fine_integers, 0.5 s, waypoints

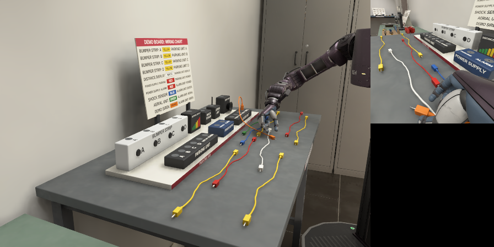R 463 -8 36, -17 60 -79, 97 24 -2, 16, tips 13 19 104, 13 59 105, 6 36 62, -9 34 55, -18 33 49. Base. Camera 896 1206 396, -6 -96 -26, -100 6 -1
46282,-840,3612,-15812,-20053,-5211,1587,1306,1931,10438,1256,5945,10532,556,3610,6202,-875,3404,5501,-1821,3312,4949,0,0,0

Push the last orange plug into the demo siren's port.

46723,472,1111,-15742,-20161,-5120,1594,1239,1932,10463,1243,5936,10532,550,3639,6177,-877,3404,5512,-1789,3314,4929,8,-13,0
